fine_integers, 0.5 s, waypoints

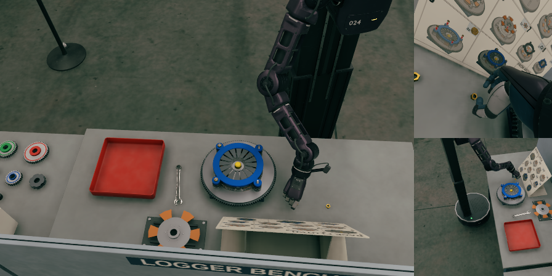R 480 -274 876, 0 0 -100, 82 -57 0, 14, tips 15 21 91, 14 58 91, 5 37 62, -9 34 55, -18 34 49. Base. Camera 1069 -588 2170, -58 3 -81, 15 99 -7
47958,-27397,87583,27835,14556,-42,1384,1462,2102,9076,1410,5842,9112,512,3650,6194,-867,3370,5526,-1841,3378,4894,0,0,0

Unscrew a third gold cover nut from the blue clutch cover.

47892,-27448,89286,27857,14565,-61,1381,1414,2248,9026,1388,5734,9110,513,3629,6182,-876,3376,5455,-1779,3329,4950,3,-1,1
